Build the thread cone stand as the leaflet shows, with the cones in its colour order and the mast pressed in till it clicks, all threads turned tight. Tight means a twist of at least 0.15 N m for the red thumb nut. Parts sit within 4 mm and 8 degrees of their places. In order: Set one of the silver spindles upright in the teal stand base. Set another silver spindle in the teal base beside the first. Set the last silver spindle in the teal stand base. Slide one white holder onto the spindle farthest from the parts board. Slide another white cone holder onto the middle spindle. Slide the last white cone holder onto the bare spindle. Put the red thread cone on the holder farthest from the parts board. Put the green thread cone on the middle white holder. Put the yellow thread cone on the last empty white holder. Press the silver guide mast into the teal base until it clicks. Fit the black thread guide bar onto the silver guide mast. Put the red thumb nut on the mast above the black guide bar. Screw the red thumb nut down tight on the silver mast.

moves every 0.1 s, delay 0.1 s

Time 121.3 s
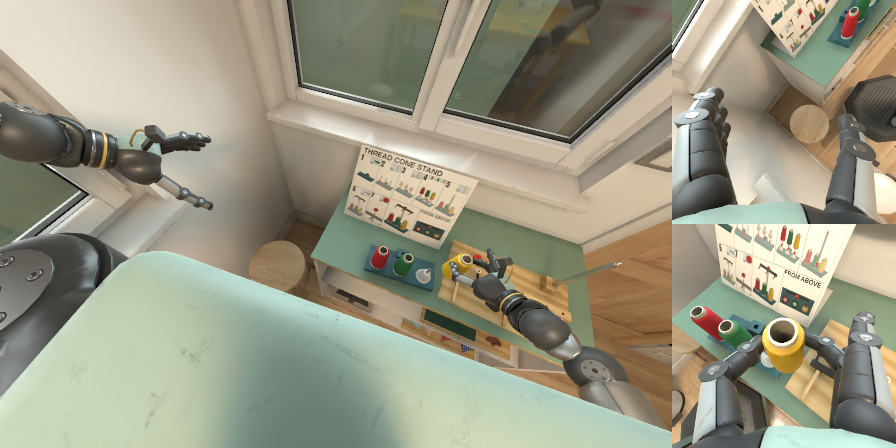C559 R591653308480558579597500524040t500471645i523584643m500528646r477578645e612599176 L425590338552575541520536409126t500576645i523426647m500426647r477426647e361540238

R482503499500492500500
R489502500500495500500
R494501499
hold
hold
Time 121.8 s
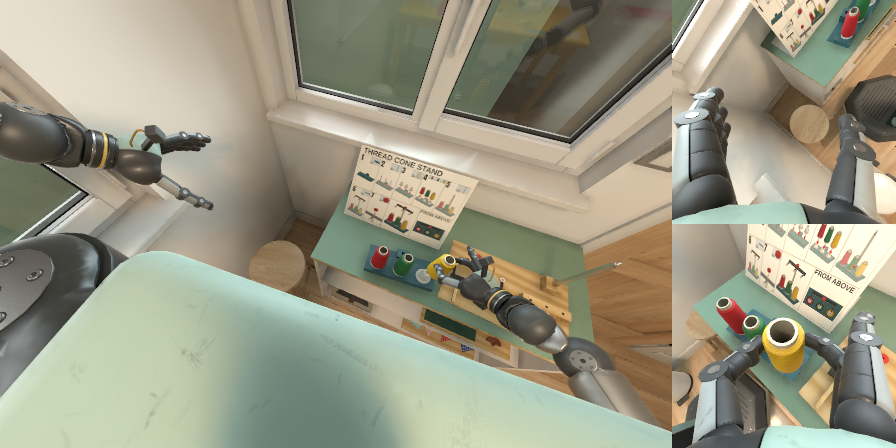C559 R582655308470558576593500536040t500471645i523584643m500528646r477578645e614601179 L425590338552575541520536409126t500576645i523426647m500426647r477426647e361540238

hold
R497505505
R495512510
R495518509
R498523504
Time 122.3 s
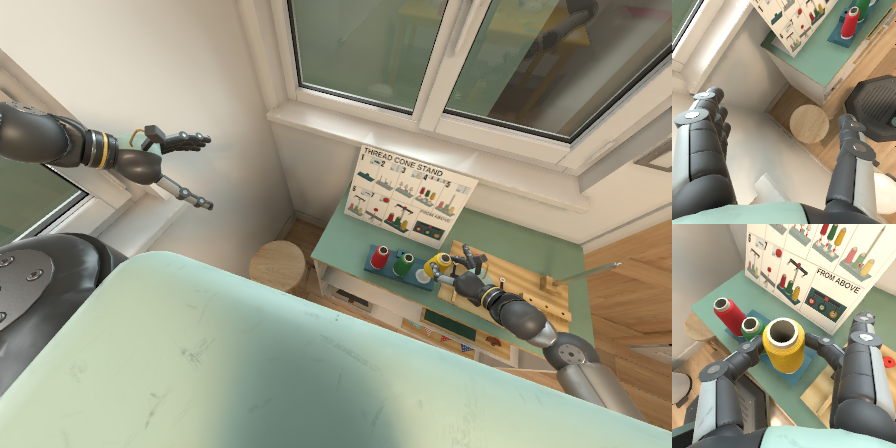C559 R581659311470558576593500536040t500471645i523584643m500528646r477578645e612604181 L425590338552575541520536409126t500576645i523426647m500426647r477426647e361540238

R499525501
R500526499
R500525499
R500522499
R500517499
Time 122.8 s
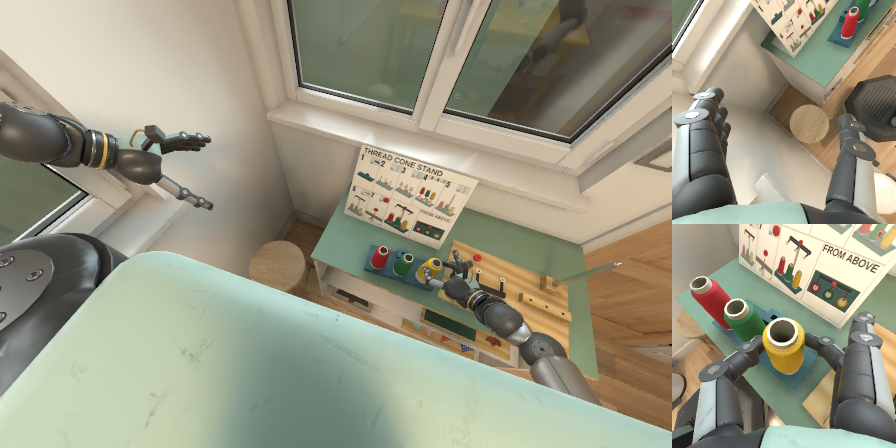C559 R580673312470558576593500536040t500471645i523584643m500528646r477578645e607610184 L425590338552575541520536409126t500576645i523426647m500426647r477426647e361540238

R500512499
R501506499
R501503499
hold
hold
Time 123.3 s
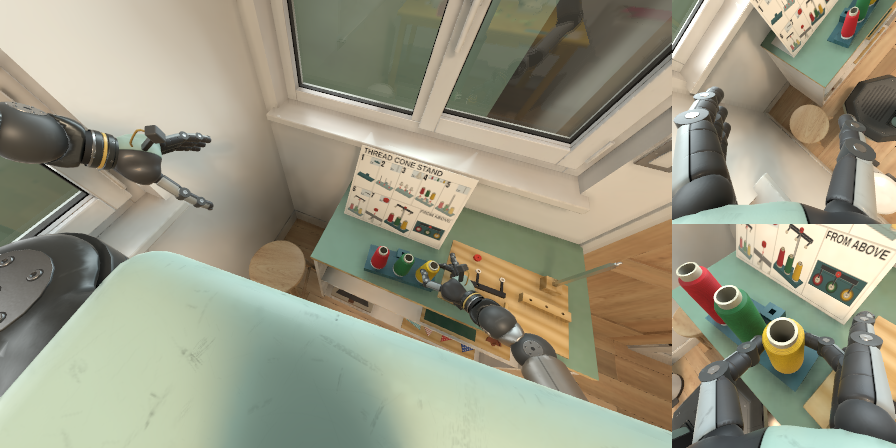C559 R580677312470557576593500536040t500471645i523584643m500528646r477578645e605612185 L425590338552574541520536409126t500576645i523426647m500426647r477426647e362540238

hold
R500501499t500511498i500504498m500483496r500499500
R500499500500500501500t500504499i500501499m500494499r500499500
Rt500499500i500499500m500501500r500501500
R501498499500500499500i500499501r500501500
R503492494t500499500i500497502
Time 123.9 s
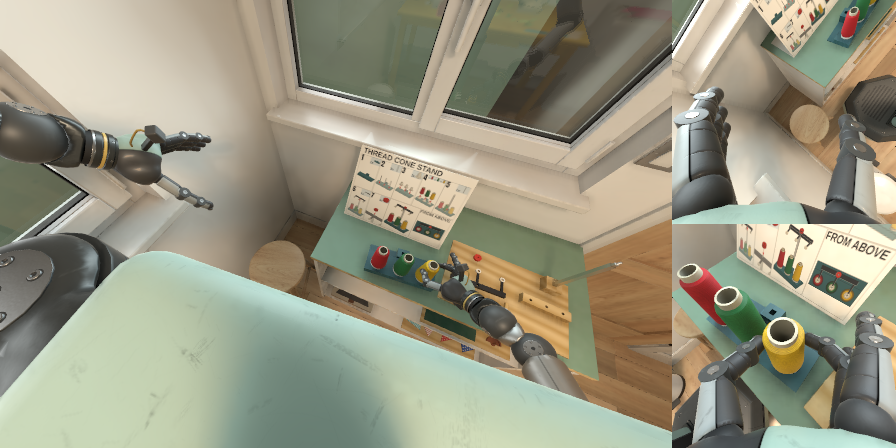C559 R580677312470557576593501536043t500470645i523584643m500530646r477578645e605612185 L425590338552575541520536409126t500576645i523426647m500426647r477426647e361540238

R506485489t500499500m500500499
R512481482501503500500t500496500i500503499m500503500r500504498
R520479478501506501500t500493500i500510494m500507500r500511494
R533483477500510500500t500493500i500509494r500514492e506476474
R544488479500514500500i500511492r500514492e503478476
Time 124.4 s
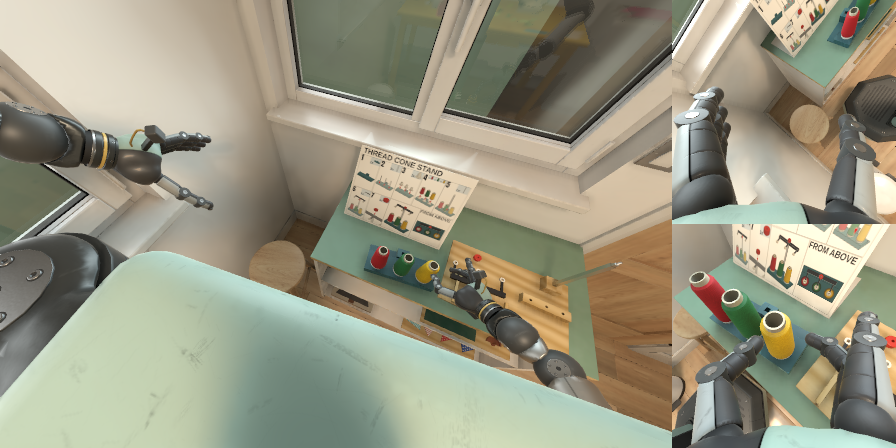C559 R588668304475557578595500530051t500465645i523587641m500534646r477585642e607605177 L425590338552574541520536409126t500576645i523426647m500426647r477426647e362540238

R550492485500514500500i500508494r500513491
R553493491500513500500i500513490r500510492
R554493495500512500500
R553494497500512500500
R553495499500511500500e507496502
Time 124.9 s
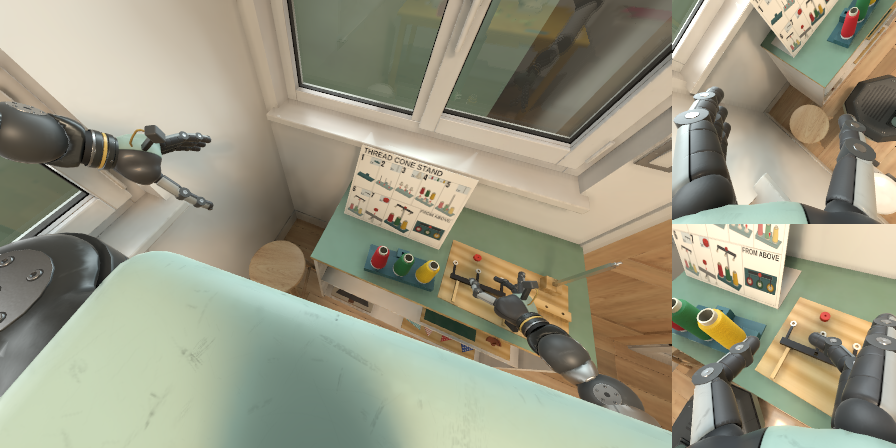C559 R616664299495557582600500506057t500462645i523599632m500537646r477598633e609596169 L425590338552574541520536409126t500576645i523426647m500426647r477426647e361540238

R554495500500510500500i500503497e509496505
R554494500500510499500e508497507
R553493500500511499500e508499508
R554493500500511500500i500503497e508500509
R553494499500511500500e508500510
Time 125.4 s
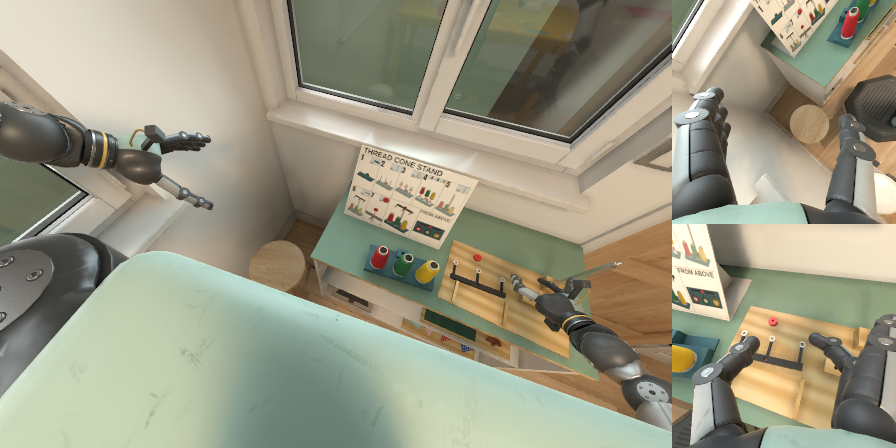C559 R646661299512558581599500486057t500462645i523600632m500537646r477598633e613594172 L425590338552575541520536409126t500576645i523426647m500426647r477426647e361539238

R553494499500511500500e509499511
R552494498500511500500e509500512
R551493497500511499500e509500513
R548494497500511499500e508500513
R542494497500510500500e508500512
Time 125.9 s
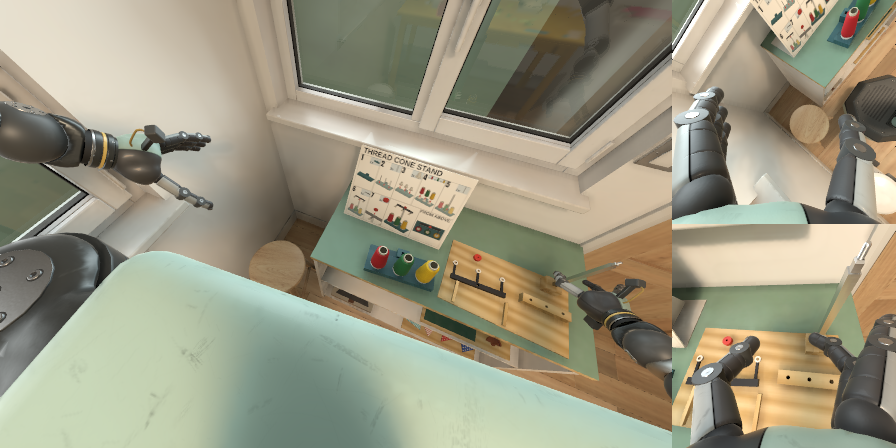C559 R676658298528557577594500466057t500462645i523600632m500537646r477598633e618594178 L425590338552575541520536409126t500576645i523426647m500426647r477426647e361540238

R533495497500508500500e506500510
R523496497500506500500
R513497498500503500500
R506498499
R501499499500501499500
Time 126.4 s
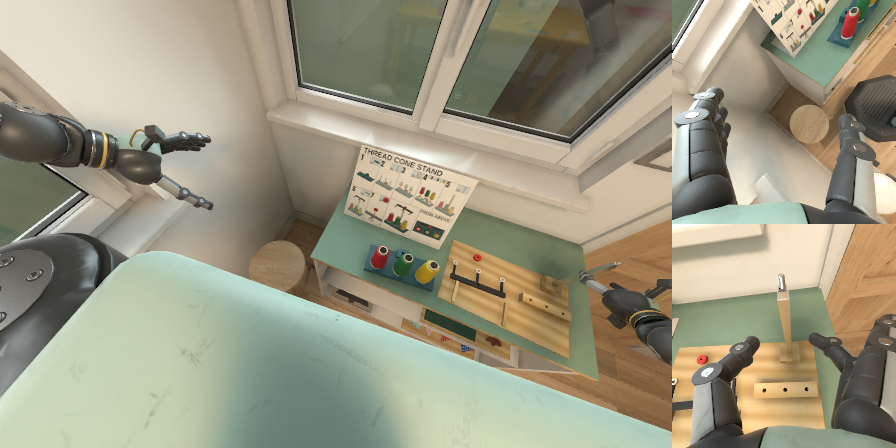C559 R690656297536557574590500456057t500462645i523600632m500537646r477598633e621594183 L424590338552575541520536409126t500576645i523426647m500426647r477426647e361540238

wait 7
R499499500
hold
hold
hold
R505500508t500503500i500503497m500497500r500505496
